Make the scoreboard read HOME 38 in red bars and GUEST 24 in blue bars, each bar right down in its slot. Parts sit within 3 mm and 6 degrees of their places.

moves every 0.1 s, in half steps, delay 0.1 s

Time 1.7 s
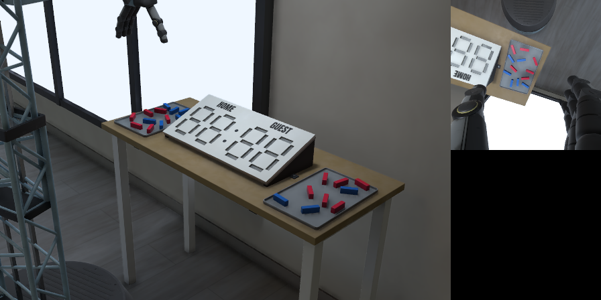C525 R421620755500600499413500549152t500408676i530590678m500590678r470590678e387443728

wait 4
R500498500e495502495
Re491504493
hold
Re491504493
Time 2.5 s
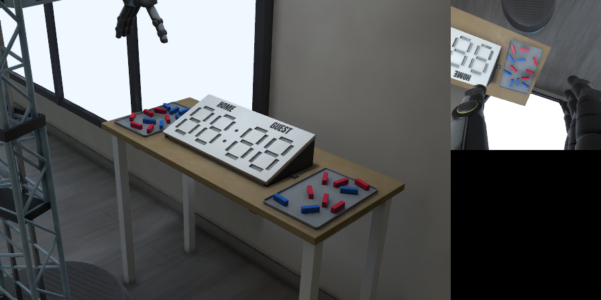C525 R421620755500600499413500549152t500408676i530590678m500590678r470590678e386444727

Re489506490
Re485508490
Re485506490
Re484508488
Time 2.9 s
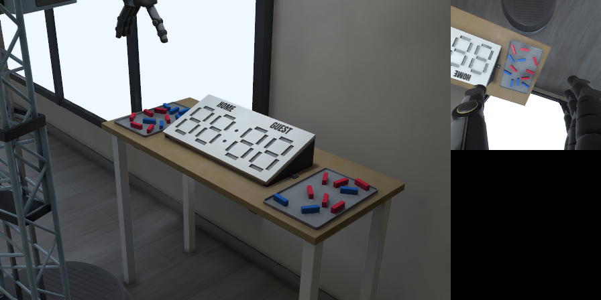C525 R421620755500600500413500549152t500408676i530590678m500590678r470590678e384445725

Re484510486
Re482512485
Re480510485
Re480512483
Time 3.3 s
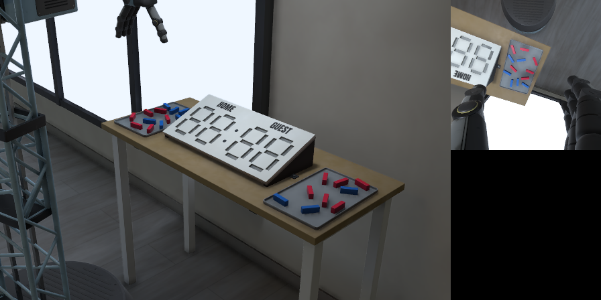C525 R421620755500600500413500549152t500408676i530590678m500590678r470590678e380447722

R500498500e480514481
Re479516479
Re479516479
Re479518479
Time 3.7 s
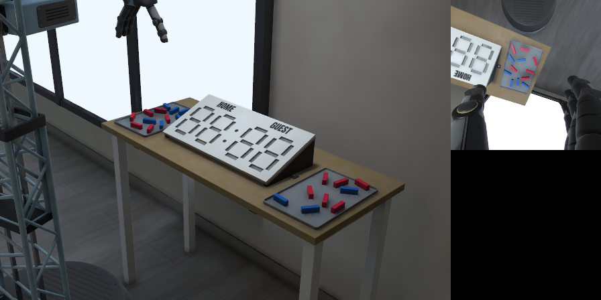C525 R421620755500600500413500549152t500408676i530590678m500590678r470590678e376450718

Re479518479
Re481520477
Re481520477
R500500498e481520475
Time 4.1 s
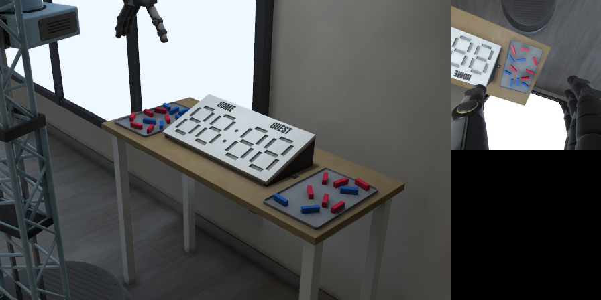C525 R421620755500600500413500549152t500408676i530590678m500590678r470590678e373454713

Re481522475
Re481522475
Re483522475
Re485522476
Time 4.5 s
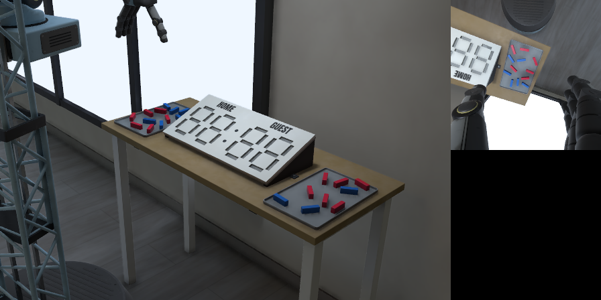C525 R421620754500600500413500549152t500408676i530590678m500590678r470590678e369458708

Re485524476
Re486524474
Re486526474
Re486526474
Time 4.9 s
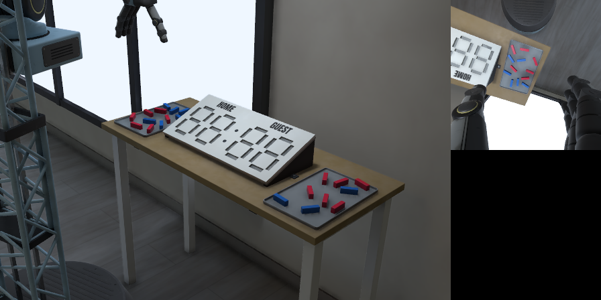C525 R421620754500600500413500549152t500408676i530590678m500590678r470590678e366463702

Re488526472
Re488526472
Re490528472
Re490528472
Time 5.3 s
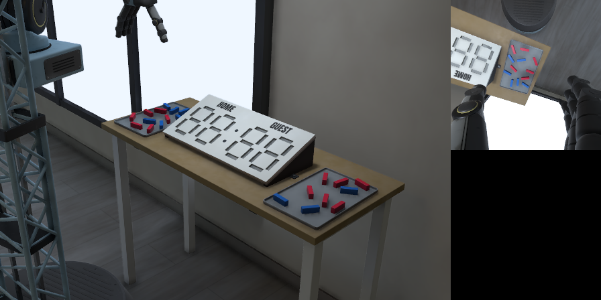C525 R421620755500600500413500549152t500408676i530590678m500590678r470590678e364468696

Re490528472
Re490528472
Re492530475
R500500500e492530473
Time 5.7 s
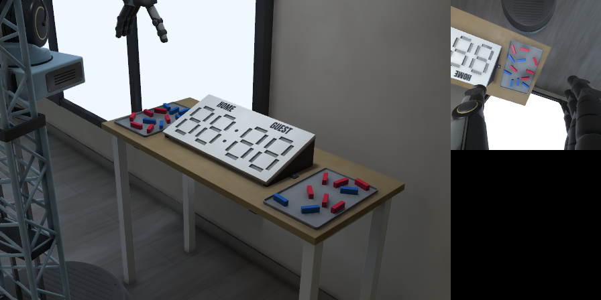C525 R421620755500600500413500549152t500408676i530590678m500590678r470590678e362474691

Re492532473
Re494532473
Re494532473
Re493532475
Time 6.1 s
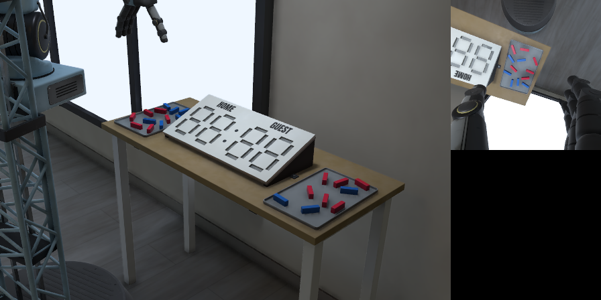C525 R421620754500600500413500549152t500408676i530590678m500590678r470590678e361481685

Re495532475
Re497528479
Re496524483
Re498520486
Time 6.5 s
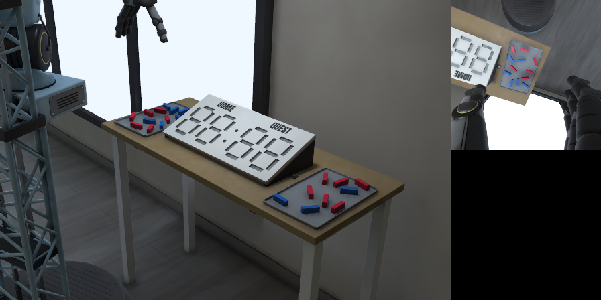C525 R421620755500600500413500549152t500408676i530590678m500590678r470590678e360487680

R500502500e498520488
Re498518488
Re497516490
Re499514490
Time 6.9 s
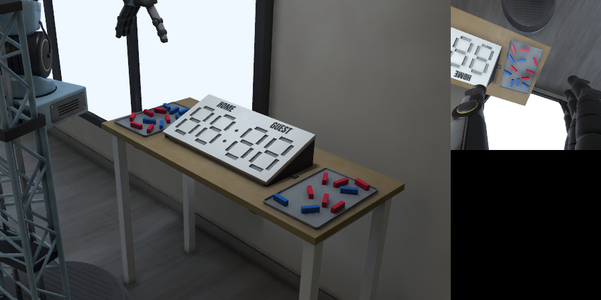C525 R421620755500600500413500549152t500408676i530590678m500590678r470590678e360490678

hold
Re499510494
hold
hold
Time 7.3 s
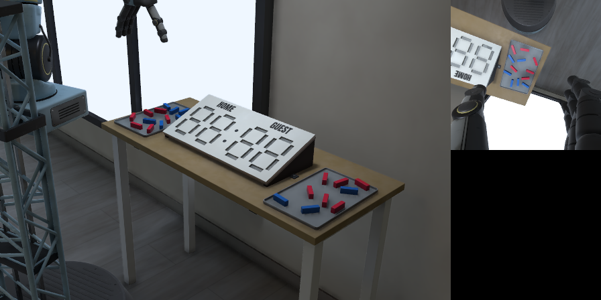C525 R421620755500600500413500549152t500408676i530590678m500590678r470590678e359492676

R500500500
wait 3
B500500499
B500500495
B500500490
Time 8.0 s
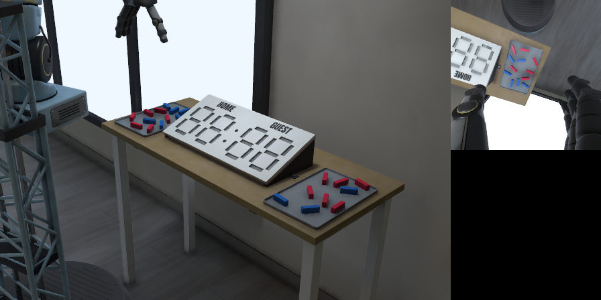C525 R421620754500600499413500549152t500408676i530590678m500590678r470590678e360492676

B500500483
B500500478
R502500498 B500500472
B500500467
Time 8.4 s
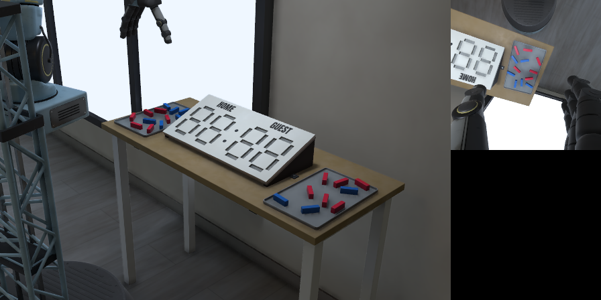C525 R428620751500600499415500553152t500408676i530590678m500590678r470590678e363492676

B500500461
B500500457
B500500452
B500500447
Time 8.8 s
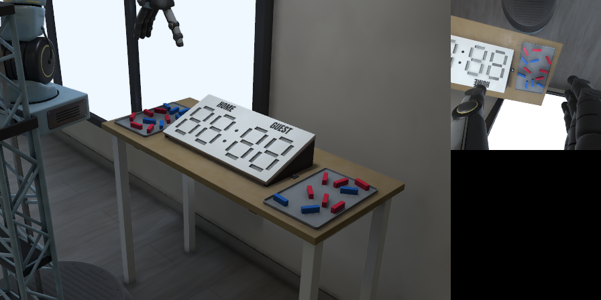C525 R442620740499600500422500562152t500408676i530590678m500590678r470590678e369492673

R502500498 B500500442
B500500438
B500500434
B500500431
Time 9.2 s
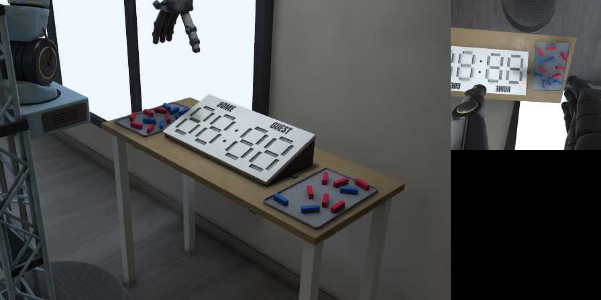C525 R461620723499600500433500574152t500408676i530590678m500590678r470590678e378492669

B500500428
B500500425
B500500421
B500500419
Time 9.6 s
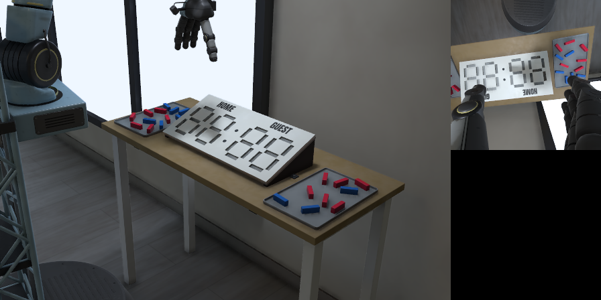C525 R479620697499600500450500587152t500408676i530590678m500590678r470590678e387492661

B500500417
B500500416
B500500414
B500500414
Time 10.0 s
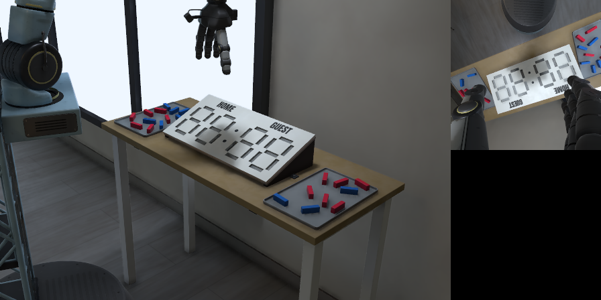C525 R493620664499600500472500596152t500408676i530590678m500590678r470590678e395492650

B500500413
B500500413
B500500413
B500500414
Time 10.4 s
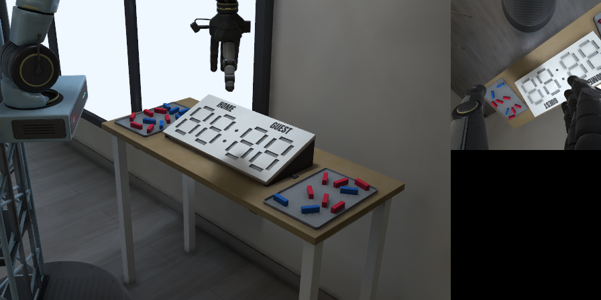C525 R499620627499600500496500600152t500408676i530590678m500590678r470590678e401492638

B500500415
B500500416
B500500418
B500500421
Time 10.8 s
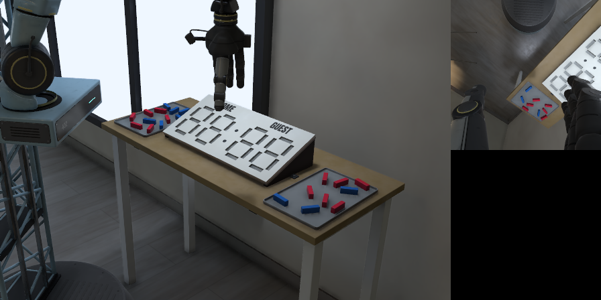C525 R496620590499600500520500598152t500408676i530590678m500590678r470590678e403492624

B500500423
B500500426
B500500429
B500500433
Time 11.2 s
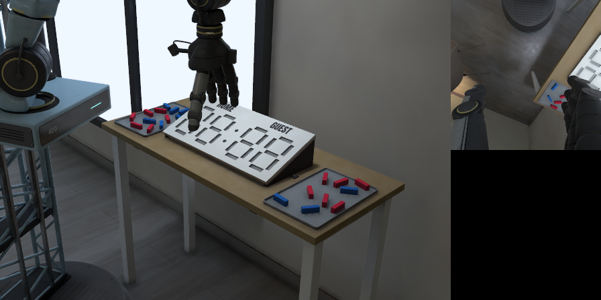C525 R485620559499600501541500591152t500408676i530590678m500590678r470590678e402492612

B500500436
B500500440
B500500445
B500500450
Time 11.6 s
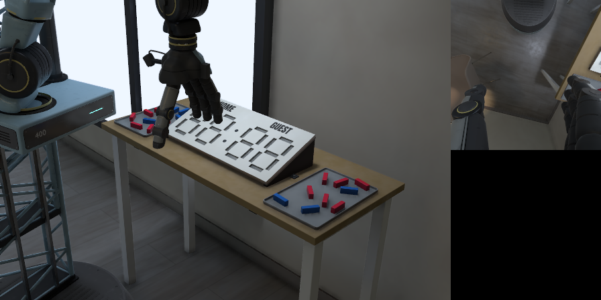C525 R472620535500600501556500583152t500408676i530590678m500590678r470590678e400492603

B500500455
B500500459
R500500502 B500500464
B500500470
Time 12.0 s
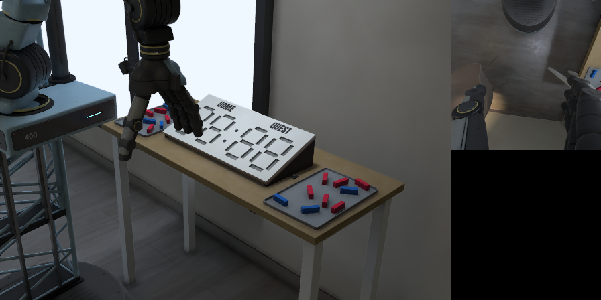C525 R460620520500600501566500575152t500408676i530590678m500590678r470590678e397492597

R502500502 B500500476
B500500481
B500500487
B500500493
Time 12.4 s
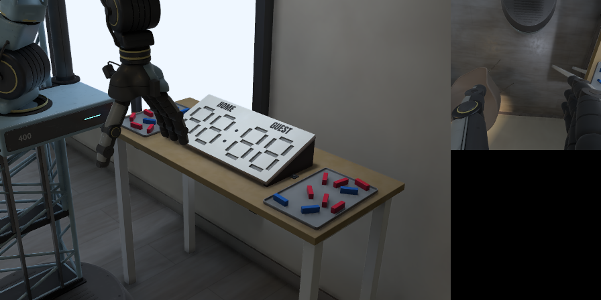C525 R453620513500600501571500570152t500408676i530590678m500590678r470590678e396492594

R500500502 B503500498
B514500500
B530500500
B545500500
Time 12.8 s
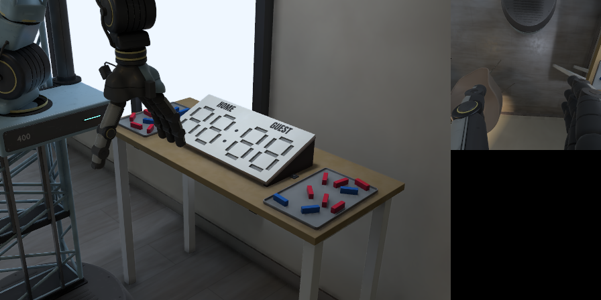C525 R453620512500600500572500570152t500408676i530590678m500590678r470590678e397492593

B554500500
B558500501
B556500501
B549500501
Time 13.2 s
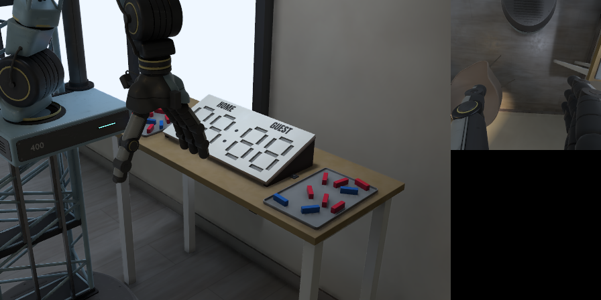C525 R468620497500600501572500570152t500408676i530590678m500590678r470590678e411492578

B536500500
B519500500
B506500503
B500500510
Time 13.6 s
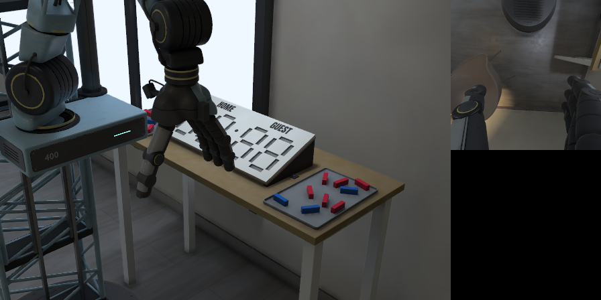C525 R479620485499600501572500570152t500408676i530590678m500590678r470590678e422492567

B499500520
B500500530
R502500502 B500500540
B500500549
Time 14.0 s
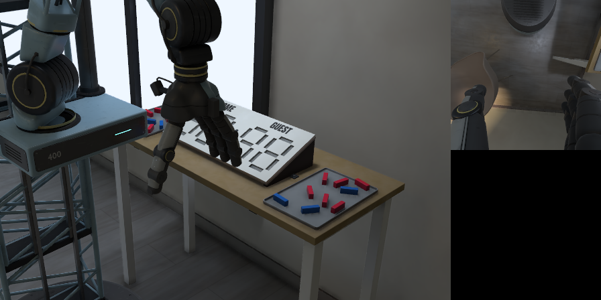C525 R485620492500600501567500574152t500408676i530590678m500590678r470590678e424492571

R502500502 B499500557
B500500563
B500500569
B500500574
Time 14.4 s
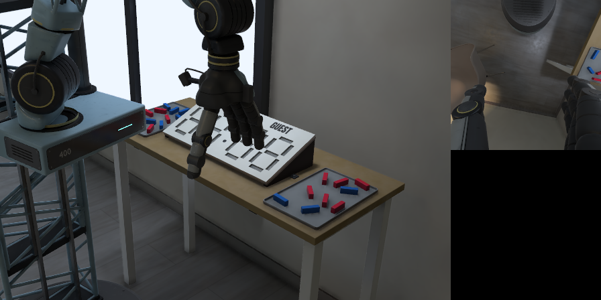C525 R501620513500600501554500584152t500408676i530590678m500590678r470590678e427492580

R500500502 B500500578
B500500580
B500500581
B500500581
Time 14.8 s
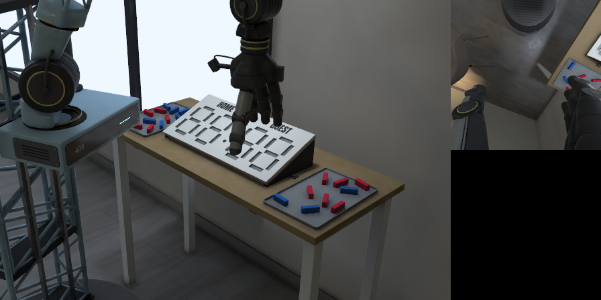C525 R516620543499600500534500594152t500408676i530590678m500590678r470590678e429492593

B500500580
B500500578
B500500574
B500500569
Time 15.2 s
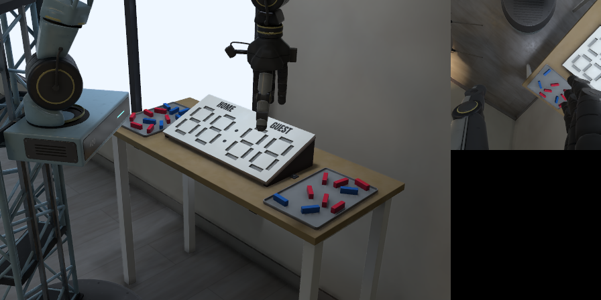C525 R524620576499600500512500599152t500408676i530590678m500590678r470590678e428492605

R501500498 B500500562
B500500555
B500500547
B500500539
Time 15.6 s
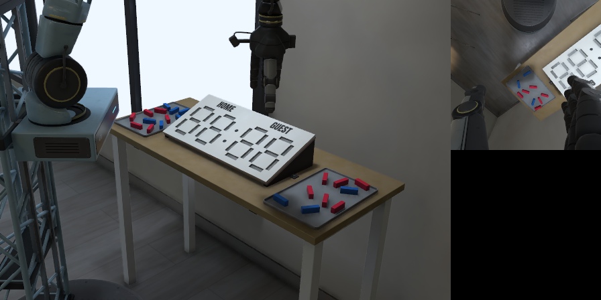C525 R525620602499600500495500600152t500408676i530590678m500590678r470590678e426492614

R500500497 B500500529
B500500519
B500500509
R500500497
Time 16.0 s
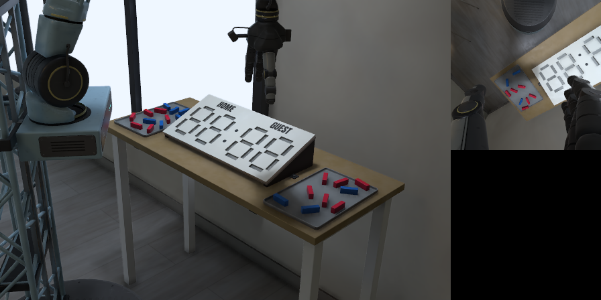C525 R524620614499600500487500599152t500408676i530590678m500590678r470590678e424492617

hold
hold
hold
hold
Ri500504498r500504498
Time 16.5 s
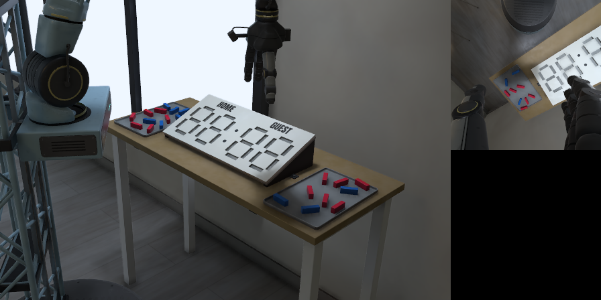C525 R524620614499600500487500599152t500408676i530590678m500590678r470590678e424492617

Ri500515493r500515493
Ri500524487r500524487
Ri500528483r500528483
Ri500522485r500522485
hold
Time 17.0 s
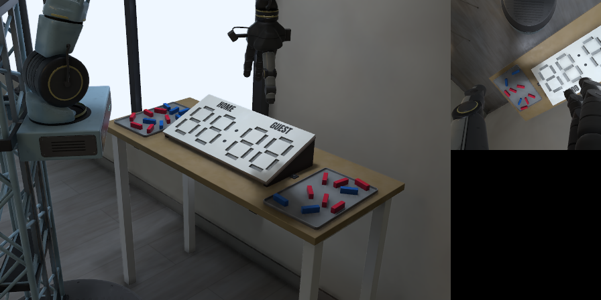C525 R524620614499600500487500599152t500407676i530617664m500590678r470616664e424492617

hold
hold
R500502500t500501500m500499500
R503504500t500504500m500496500
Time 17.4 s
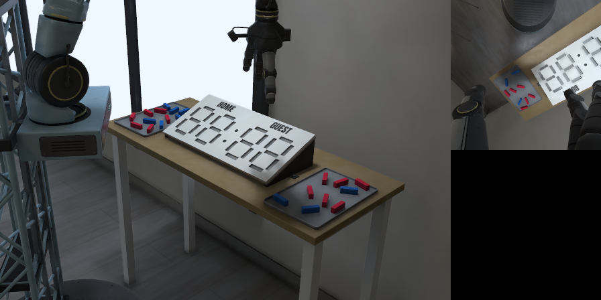C525 R524620614499600500487500599152t500407676i530624657m500590678r470624658e425492617

R507510501t500508500m500492500
R509514503t500510500m500490500
R511518506t500511500m500490500
R514522506500502500500t500509499m500490499
